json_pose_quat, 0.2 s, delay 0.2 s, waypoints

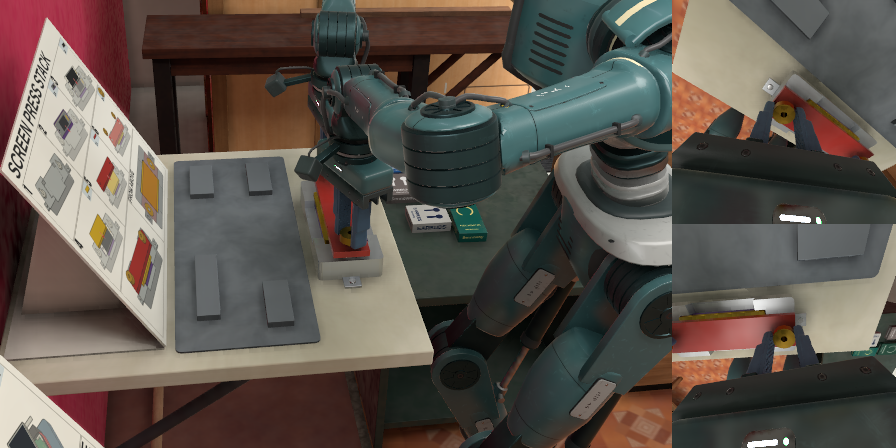R 377 -93 67, 1 0 -100, 19 -98 0, 28. L 371 83 67, 0 1 -100, 45 -89 -1, 28. Base. Camera 529 1063 759, -12 -82 -57, -99 12 3
{"right": {"position": [0.377, -0.093, 0.067], "rotation": [0.000, 0.996, 0.095, 0.004], "gripper": 0.028}, "left": {"position": [0.371, 0.083, 0.067], "rotation": [0.003, -0.973, -0.230, -0.001], "gripper": 0.028}, "base": [0.000, 0.000, 0.000]}

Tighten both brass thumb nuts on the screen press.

{"right": {"position": [0.376, -0.092, 0.066], "rotation": [-0.002, 0.942, -0.337, 0.003], "gripper": 0.018}, "left": {"position": [0.370, 0.082, 0.067], "rotation": [0.003, -0.978, 0.208, 0.002], "gripper": 0.018}}
